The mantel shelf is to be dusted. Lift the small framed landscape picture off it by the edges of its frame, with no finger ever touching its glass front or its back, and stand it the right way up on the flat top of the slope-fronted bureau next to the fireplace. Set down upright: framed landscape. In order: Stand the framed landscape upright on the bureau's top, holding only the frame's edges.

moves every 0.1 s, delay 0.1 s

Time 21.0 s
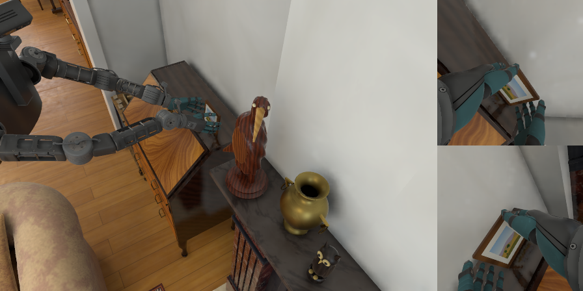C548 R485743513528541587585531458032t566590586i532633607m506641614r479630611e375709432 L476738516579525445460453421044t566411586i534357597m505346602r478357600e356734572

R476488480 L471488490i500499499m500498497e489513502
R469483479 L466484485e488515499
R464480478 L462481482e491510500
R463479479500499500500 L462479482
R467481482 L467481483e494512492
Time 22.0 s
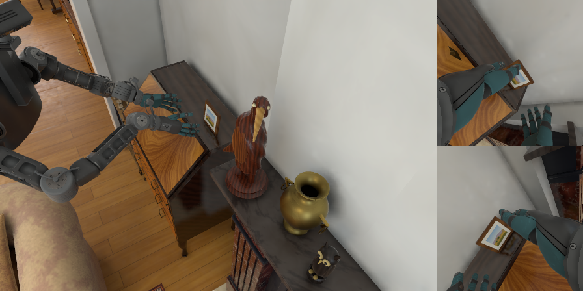C548 R461730497527541587585531458037t569588586i533635605m506645611r478637606e371710394 L449725505579525444460453422046t568412586i534355594m506347603r477353595e349743571

hold
L500499500
hold
hold
hold
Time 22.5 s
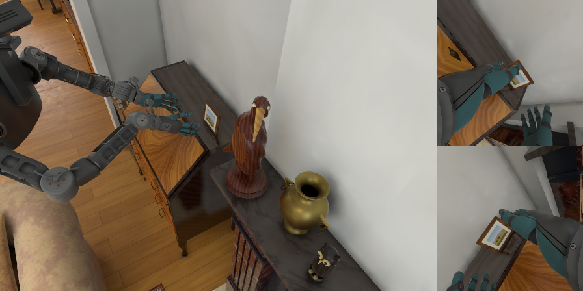C548 R461729497527541587585531459037t569588586i533635605m506645611r478637606e371710394 L450724505579525444459453422046t568412586i534355594m506347603r477353595e349743571

hold
hold
hold
hold
hold
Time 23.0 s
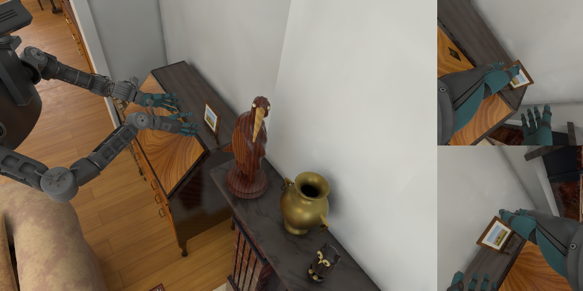C548 R461729497527541587585531459037t569588586i533635605m506645611r478637606e371710394 L449724505579525444459453422046t568412586i534355594m506347603r477353595e349743571

hold
hold
hold
hold
hold
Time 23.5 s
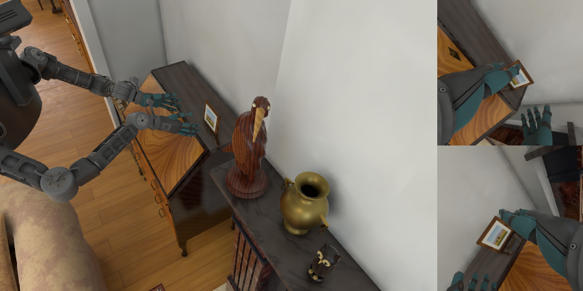C548 R461729497527541587585531459037t569588586i533635605m506645611r478637606e371710394 L449724505579525444459453422046t568412586i534355594m506347603r477353595e349743571

done
